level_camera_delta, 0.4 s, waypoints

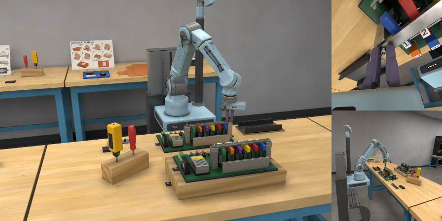R 297 572 1489, 0 100 0, -95 0 30, 9. Base. Camera 686, -1 33 94, 100 2 0

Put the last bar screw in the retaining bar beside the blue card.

R499500500500500500516 B500500500
